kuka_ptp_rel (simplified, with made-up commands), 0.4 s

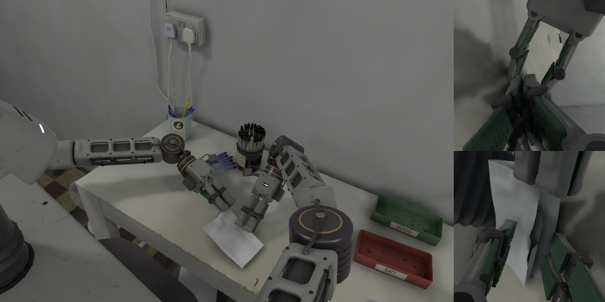R joints 82 -1 -106 41 -51 111 -55, 528 9 45, -75 -2 -66, 65 13 -75, 42. L joints 38 55 -54 102 -53 54 -168, 523 89 70, -1 -93 -37, 0 -37 93, 1. Torso joints 312. Camera 30 -288 770, 61 47 -63, 63 -77 4

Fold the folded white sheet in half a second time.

R: PTP_REL {A1 -0.39, A2 1.29, A3 1.81, A4 1.19, A5 0.78, A6 -0.75, A7 -3.81}
L: PTP_REL {A1 0.46, A2 0.37, A3 0.31, A4 0.64, A5 0.02, A6 0.16, A7 0.92}
L: GRIP(0.0)
